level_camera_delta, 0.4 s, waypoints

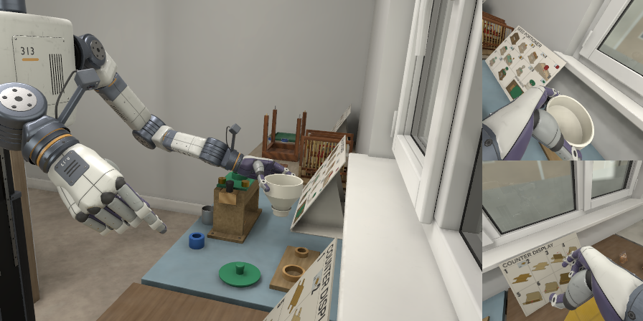R -119 231 502, 61 71 35, 49 0 -87, 40, tips 15 9 124, 15 85 125, 6 44 74, -10 40 66, -22 39 59. L 134 368 1045, 63 43 -65, -72 0 -69, 96, tips 15 17 120, 21 -106 124, 4 -102 125, -12 -99 121, -28 -99 105. Base. Camera 585, 1 28 96, 100 -5 0

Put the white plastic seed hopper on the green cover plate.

R500500500500500500499t500500500i500500500m500500500r500500500l500500500 L456434574500500500494t499494501i500505502m500509500r500500500l500500500 B500500500
